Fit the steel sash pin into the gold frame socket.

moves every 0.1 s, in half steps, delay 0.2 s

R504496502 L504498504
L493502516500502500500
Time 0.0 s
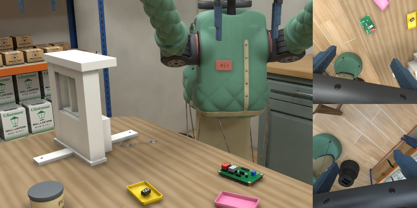C516 R389513616500600500400500501110e493480553 L549528456500600500400500501110e644492539

R502496504 L478508533498506502497
L459518553498510502500
L446530569498512502497e484508495
L437540576496514502500e480508495
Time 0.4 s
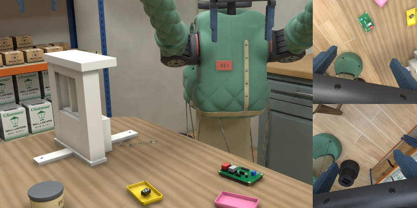C516 R389513616500600500400500501110e493480553 L547529459500600500400500503107e645492539

L435544578496514502500e478512493
L435544576498514502500e472516492
L435546574498514502496
L435548574496514502500
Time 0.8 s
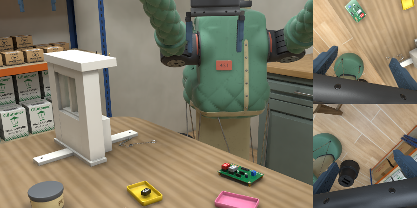C516 R389513616500600500400500501110e493480553 L533538475499600497401499513104e644492540

L435546570496514504500
R504496502 L431550572498516504500e455520489
L433550570498516502496
L434548566496514502500
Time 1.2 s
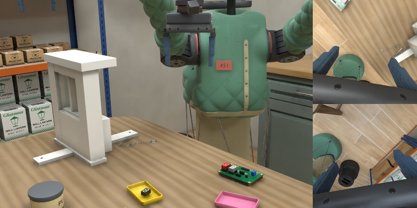C516 R389513616500600500400500501110e493480552 L520547488497600495402499522100e640493539

L432552566496514502500
L430554562496514502500e434528494
L428556558496514502495e430528496
L426556553496514502500e426534495
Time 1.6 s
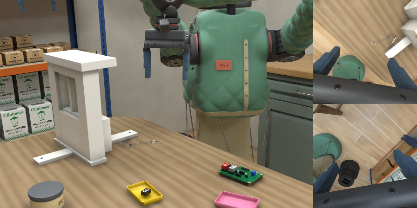C516 R389513616500600500400500501110e493480552 L504560503496600492406499534096e631495538

L425560549496514502500e422540495
L423564539496514502500e418544497
L424564527496514502497e414548499
L431560514496514502500
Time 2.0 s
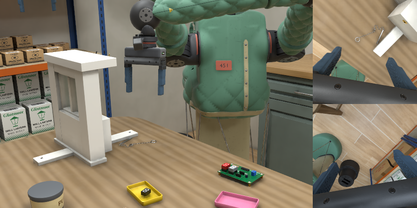C516 R389513616500600500400500501110e493480552 L488572513494599490410499543091e617500538

L442550498496512502500
L464532492
L486512495
hold
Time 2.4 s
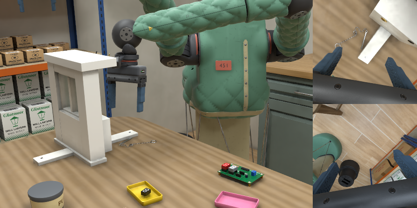C516 R389514616500600500400500501110e494480552 L475583515493599489414500550088e604507538

hold
hold
hold
hold
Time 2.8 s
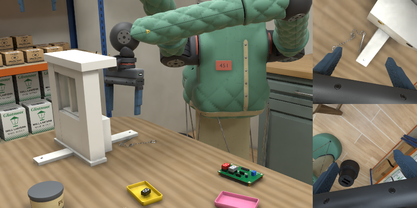C516 R389513616500600500400500501110e494480552 L473585514493599488414500551088e602509538

L502494502
L504494504
hold
hold
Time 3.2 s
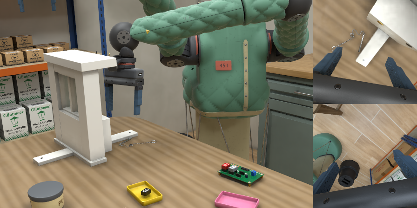C516 R389513616500600500400500501110e494480552 L473585514493599488414500551088e601509538

hold
L499516490498502500460
L498538476498504502460e481536491
L496550472498506502460
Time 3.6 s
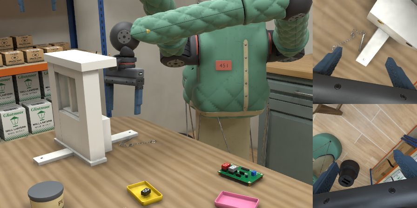C516 R389513616500600500400500501110e494480552 L473585514493599488414500551088e602509538

L496550472496506502460
L495550480496504502463
L497548484496504502500
L499540492
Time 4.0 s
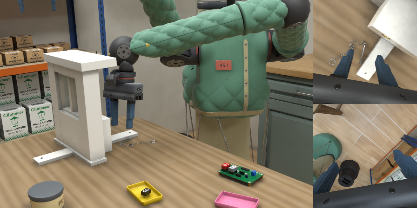C516 R389513616500600500400500501110e494480552 L472596508491599486416500554033e600515536

L498528498e482530497
L500520500e482520501
L500514502e484522499
L500510502e486522499
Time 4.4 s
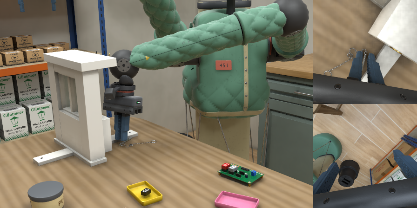C516 R389513616500600500400500501110e494480552 L471604506491598485417500556011e599520535

L500506502e488520499
L502502500e488518499
Le490520497
hold
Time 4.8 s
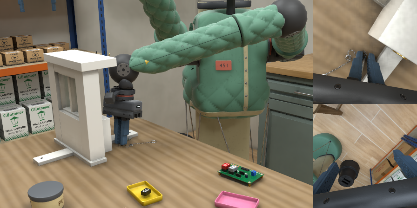C516 R389513616500600500400500501110e494480552 L471607506491598485417500556011e598521535

L502498502
hold
hold
L502498502
L502500502
hold
L502500502500500500489
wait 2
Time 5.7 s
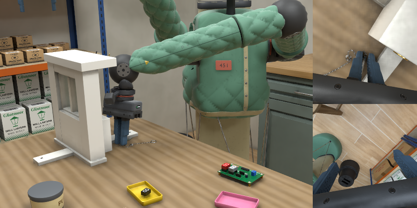C516 R389513616500600500400500501110e494480552 L471607506491598485417501556011e598521535

hold
L502498502
L504490504
L509478509
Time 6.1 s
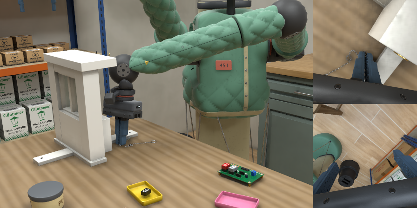C516 R389513616500600500400500501110e494480552 L471607505491598485417501556004e598521535

L521462517
L533452524502502502500e526480498
L533452524506512506500
L527458520513522511500
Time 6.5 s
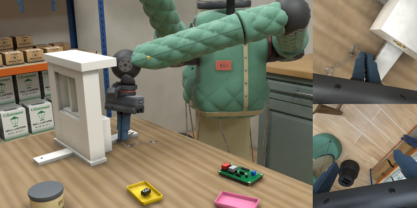C516 R389514616500600500400500501110e494480552 L473603508491598485417500556004e600519534

L521462513515528513500
L519462509517530515500
L515460509515532517500
L513460509513534517500e535546478
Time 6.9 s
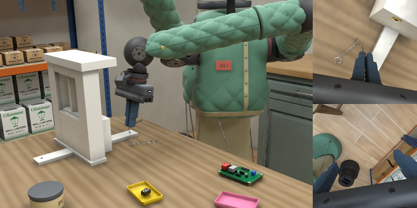C516 R389513616500600500400500501110e494480552 L478594511482598495427490567004e611518531

L508472506501546512500e517540485
L504486504488562507500e501538490
L502496504478584507500e493542492
L502498502471598508500
